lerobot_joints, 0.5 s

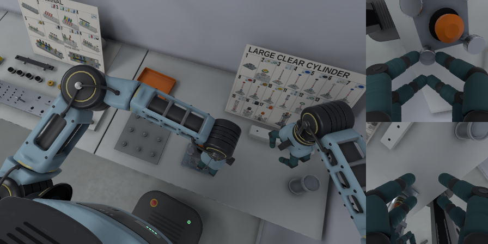R joints 122 58 -114 101 -74 90 -11, 473 -281 262, 0 0 -100, -63 -78 0, 30, tips 18 -23 131, 19 23 131, -19 23 131, -19 -23 131. L joints 109 -4 -100 88 -70 80 79, 367 -114 215, 0 0 -100, 99 -17 0, 17, tips 18 17 130, 19 -17 131, -19 -6 128, -19 6 128. Torso joints 710. Base. Camera 212 -122 886, 32 21 -93, 45 -89 -5
{"right_j1.pos": 121.8, "right_j2.pos": 57.7, "right_j3.pos": -114.4, "right_j4.pos": 101.5, "right_j5.pos": -73.6, "right_j6.pos": 89.8, "right_j7.pos": -11.1, "right_grip.pos": 27, "right_thumb_x.pos": 18.5, "right_thumb_y.pos": -22.9, "right_thumb_z.pos": 131.5, "right_index_x.pos": 18.6, "right_index_y.pos": 23.0, "right_index_z.pos": 130.7, "right_middle_x.pos": -18.6, "right_middle_y.pos": 22.8, "right_middle_z.pos": 130.7, "right_ring_x.pos": -18.6, "right_ring_y.pos": -22.9, "right_ring_z.pos": 131.2, "left_j1.pos": 109.0, "left_j2.pos": -4.3, "left_j3.pos": -100.3, "left_j4.pos": 87.6, "left_j5.pos": -70.4, "left_j6.pos": 79.6, "left_j7.pos": 78.6, "left_grip.pos": 16, "left_thumb_x.pos": 18.2, "left_thumb_y.pos": 17.1, "left_thumb_z.pos": 130.5, "left_index_x.pos": 18.6, "left_index_y.pos": -16.5, "left_index_z.pos": 131.2, "left_middle_x.pos": -18.6, "left_middle_y.pos": -6.0, "left_middle_z.pos": 127.9, "left_ring_x.pos": -18.6, "left_ring_y.pos": 6.0, "left_ring_z.pos": 127.9, "t1.pos": 710.4, "forward.pos": 0.0, "left.pos": 0.0, "turn_left.pos": 0.0}

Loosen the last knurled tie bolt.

{"right_j1.pos": 121.7, "right_j2.pos": 57.6, "right_j3.pos": -114.4, "right_j4.pos": 101.3, "right_j5.pos": -73.6, "right_j6.pos": 89.8, "right_j7.pos": -11.2, "right_grip.pos": 27, "right_thumb_x.pos": 18.5, "right_thumb_y.pos": -22.9, "right_thumb_z.pos": 131.5, "right_index_x.pos": 18.6, "right_index_y.pos": 23.1, "right_index_z.pos": 130.7, "right_middle_x.pos": -18.6, "right_middle_y.pos": 23.1, "right_middle_z.pos": 130.7, "right_ring_x.pos": -18.6, "right_ring_y.pos": -23.2, "right_ring_z.pos": 131.3, "left_j1.pos": 110.9, "left_j2.pos": -5.2, "left_j3.pos": -99.8, "left_j4.pos": 79.2, "left_j5.pos": -67.2, "left_j6.pos": 83.0, "left_j7.pos": 86.2, "left_grip.pos": 27, "left_thumb_x.pos": 18.1, "left_thumb_y.pos": 22.6, "left_thumb_z.pos": 131.4, "left_index_x.pos": 18.6, "left_index_y.pos": -23.1, "left_index_z.pos": 131.3, "left_middle_x.pos": -18.6, "left_middle_y.pos": -21.7, "left_middle_z.pos": 130.9, "left_ring_x.pos": -18.6, "left_ring_y.pos": 21.6, "left_ring_z.pos": 130.9, "t1.pos": 710.5, "forward.pos": -0.1, "left.pos": -0.1, "turn_left.pos": 0.0}
